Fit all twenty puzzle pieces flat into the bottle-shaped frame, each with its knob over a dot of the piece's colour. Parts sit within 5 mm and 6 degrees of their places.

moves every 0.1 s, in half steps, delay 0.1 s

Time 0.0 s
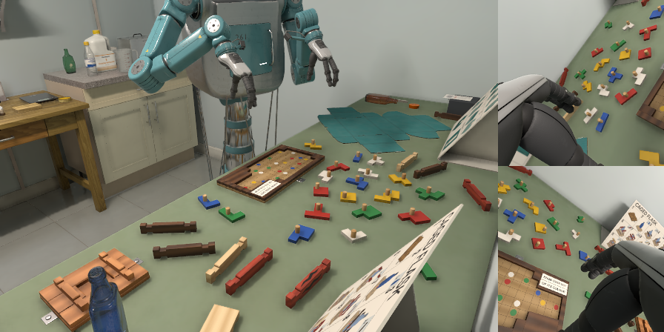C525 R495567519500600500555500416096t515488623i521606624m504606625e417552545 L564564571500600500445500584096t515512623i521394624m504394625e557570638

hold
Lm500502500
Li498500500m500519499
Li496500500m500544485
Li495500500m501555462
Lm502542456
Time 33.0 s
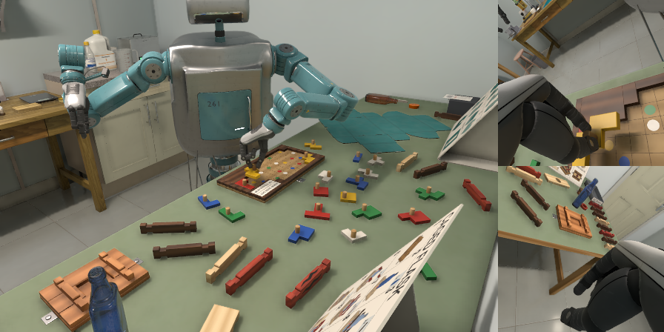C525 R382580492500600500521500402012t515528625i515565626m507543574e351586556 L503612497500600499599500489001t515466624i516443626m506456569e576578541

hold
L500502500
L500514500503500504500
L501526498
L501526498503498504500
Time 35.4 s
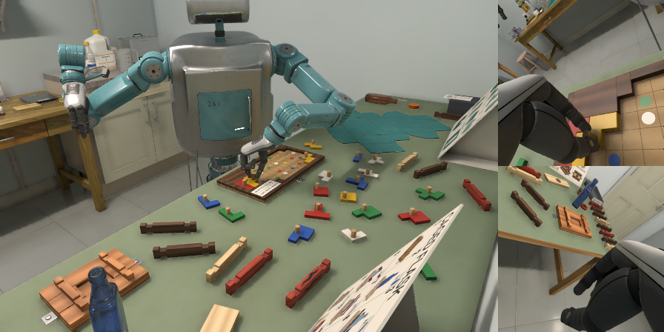C525 R382580492500600500521500402012t515528625i515565626m507543574e351586556 L503620497497600501599503490002t515466625i516442626m506456569e575583543

Lt500502500i500497500
Lt500503500i500497500
Lt500505500i499493500m500500502
Lt500504500m500501503
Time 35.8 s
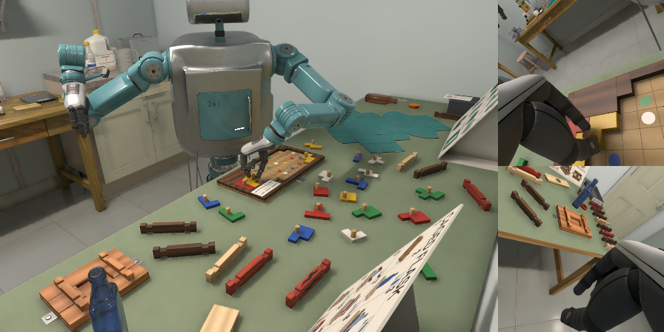C525 R382580492500600500521500402012t515528625i515565626m507543574e351586556 L503620497497600501599503490007t515469625i516439626m506456569e575583543

Lm500501504
hold
Lm500500502
hold
L500488500
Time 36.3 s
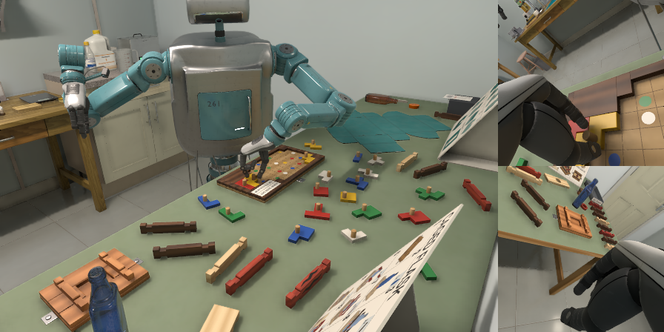C525 R382580492500600500521500402012t515528625i515565626m507543574e351586556 L503620497497600501599503490012t515472625i515434626m506457573e575583543

L500466500
L517456494498492499500
L545468484499482497500
L573482472501472498500
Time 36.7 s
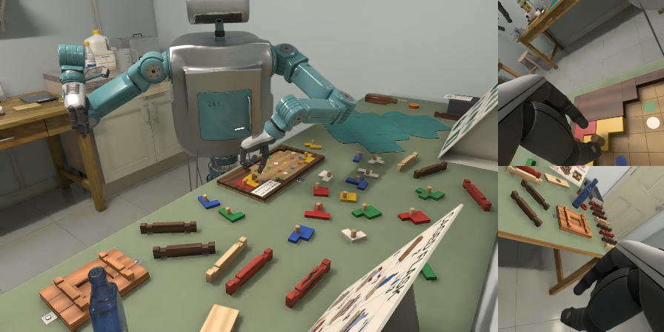C525 R382580492500600500521500402012t515528625i515565626m507543574e351586556 L504614496497600500600503492012t515472625i515434626m506457574e577581542

L588492464500466500500
L596496462500462500500e544482536
L599500461501462498500
L600500459501462498500
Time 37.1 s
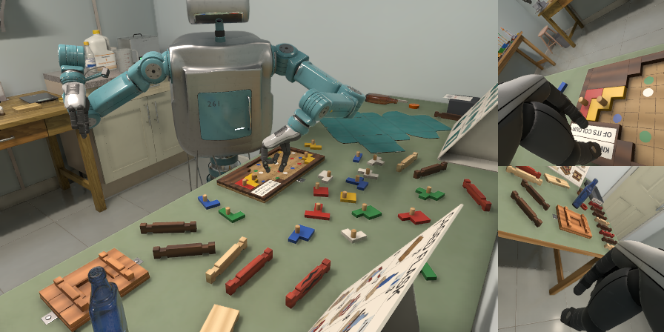C525 R382580492500600500522500402012t515528625i515565626m507543574e351586556 L522612489498600500599502516012t515472625i515434626m506457574e585577548

L600502459501462498500
L600500459499462497500
L599500461499462497500
L598504463501462498500
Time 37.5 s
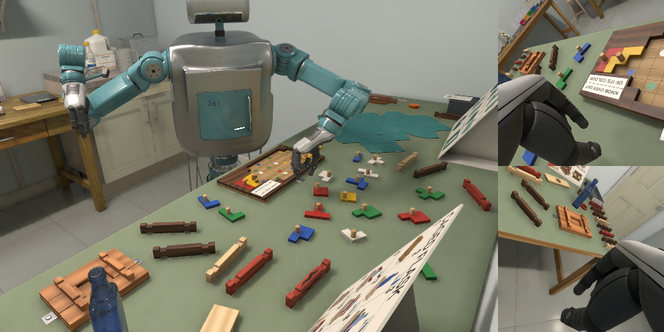C525 R382580492500600500522500402012t515528625i515565626m507543574e351586556 L543612481499600500591501542012t515472625i515434626m506457574e591575554

L595510461501462498500
L583516466499468497500
L564520476498476499500
L538516485498486499500
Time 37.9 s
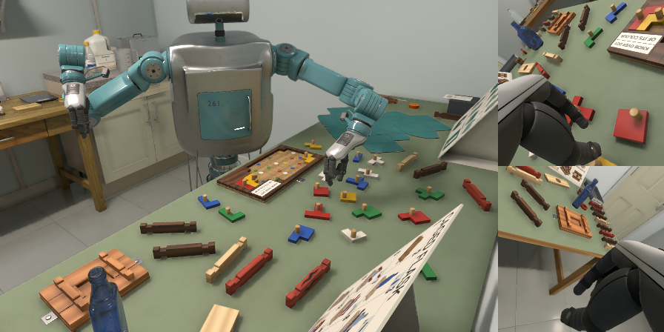C525 R382580492500600500522500402012t515528625i515565626m507543574e351586556 L563614473500600500576500565012t515472625i515434626m506457574e593573556

L516508493500494500500
hold
hold
L500514500t500496500i500505500
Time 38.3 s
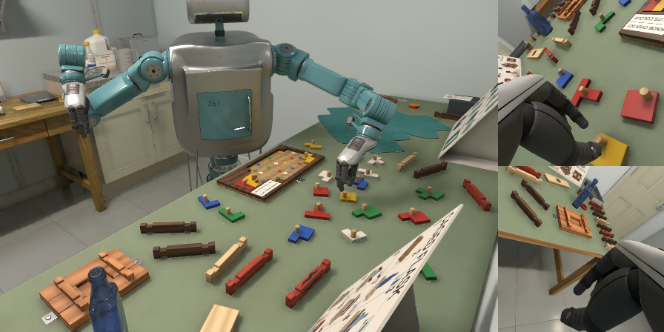C525 R382580492500600500521500402012t515528625i515565626m507543574e351586556 L568616471499600500572500570012t515472625i515434626m506457574e593574556

L500528500t500494500i500507500e501504503
L500532500i500507500
L500524500t500495500i501508500
L499514502t500495500i501507500
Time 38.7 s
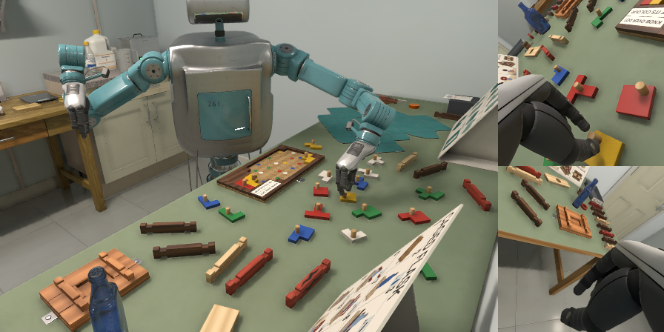C525 R382581492500600500522500402012t515528625i515565626m507543574e351586556 L568620471499600500572501570005t515468625i515440626m506457574e593575556

Lt500497500i501507500
Lt501496498i501506497m500500499
L500502500501500498500i501506497m500500497
hold
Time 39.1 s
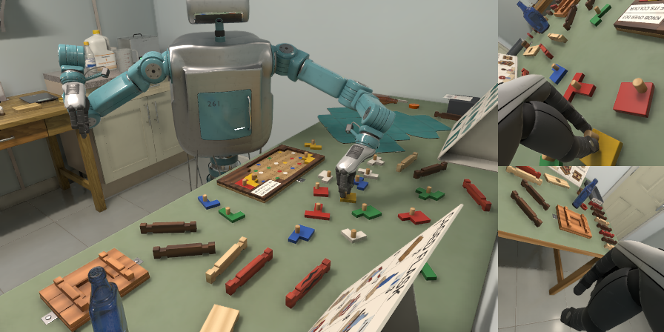C525 R382580492500600500521500402012t515528625i515565626m507543574e351586556 L568622471499600500572501570002t515467625i516443627m506457574e592575556

Lm500500497
L500494500m500500497
L500470500
L497446505500502500500
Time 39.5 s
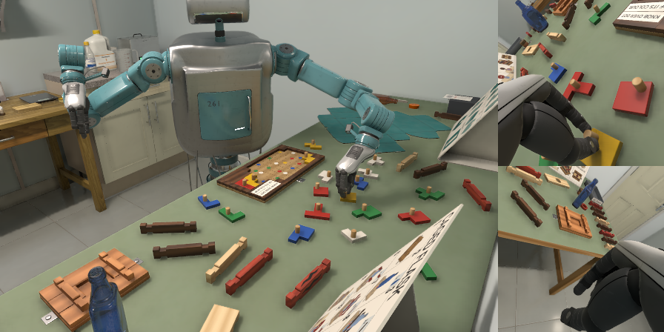C525 R382580492500600500521500402012t515528625i515565626m507543574e351586556 L568622471500600500572500570002t515467624i516444626m506456570e592575556

L486446529500518500500
L474460556500538500500
L463472580500554500500
L454480596500564500500
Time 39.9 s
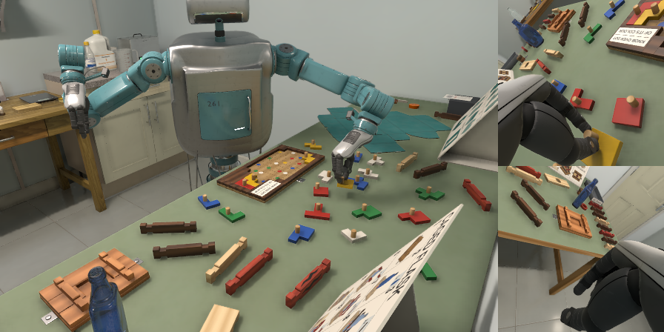C525 R382580492500600500522500402012t515528625i515565626m507543574e351586556 L565612477500600500580500559002t515467624i516444626m506456569e595572558

L450490603502570501500
L450496603502572501500e512498523
L450500603502570501500e510498519
L449500604502570501500e506502517
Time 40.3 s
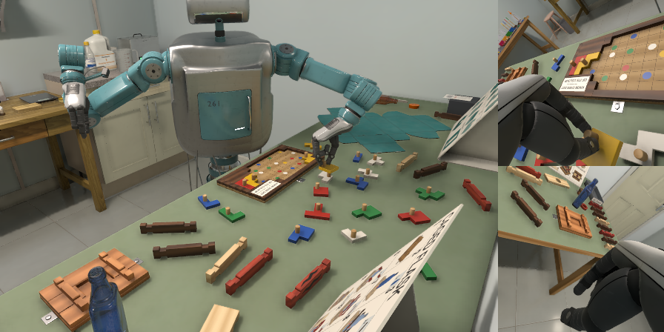C525 R382580492500600500522500402012t515528625i515565626m507543574e351586556 L555609497501600499599500515002t515467624i516444626m506456569e599572565

L447502603502570501500e501506510
L450502603502572501500e500506504
L450502603503572499500
L449502604503570499500
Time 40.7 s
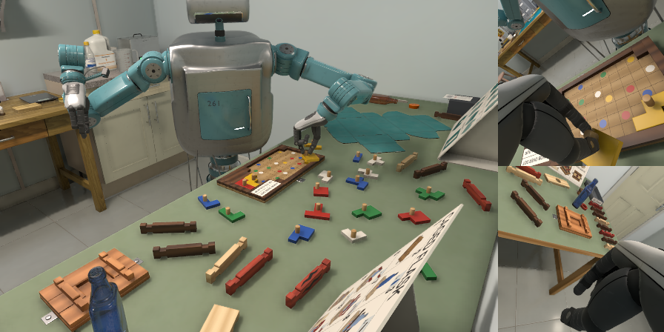C525 R382580492500600500522500402012t515528625i515565626m507543574e351586556 L545609519500600499593499465002t515467624i516444626m506456569e600573568

L447500603502570501500
L450502603502570501500
L456504592502564501500
L461506579502554501500
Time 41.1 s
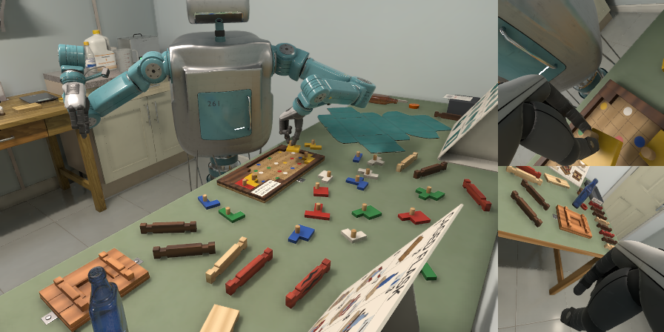C525 R382580492500600500521500402012t515528625i515565626m507543574e351586556 L534609541500600499564499423002t515467624i516444626m506456569e598576566

L470508559502540501500e481514476
L481512538503526499500e490500481
L490520518502512501500e498494492
L496528507502504501500e501500503
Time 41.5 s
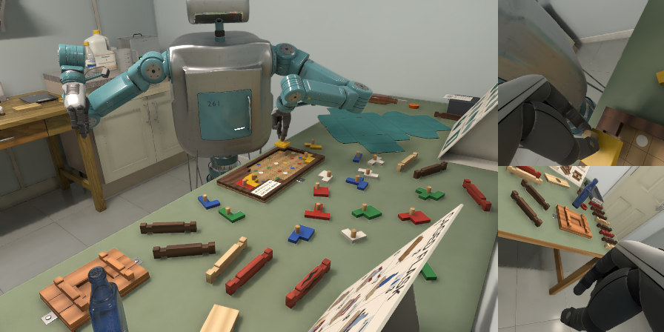C525 R382580492500600500521500402012t515528625i515565626m507543574e351586556 L528611554500600499538499407002t515467624i516444626m506456569e594578561

L499528502
L500526500
L501516498
hold
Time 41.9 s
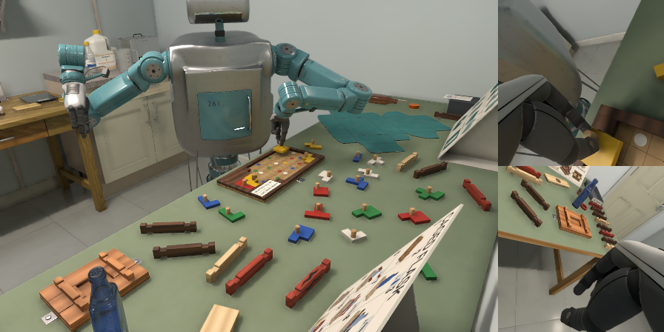C525 R382580492500600500522500402012t515528625i515565626m507543574e351586556 L527617555500600500536500407002t515467624i516444626m506456569e594579562

L500500500
hold
hold
L498504499499502497500
L497508501499504497500
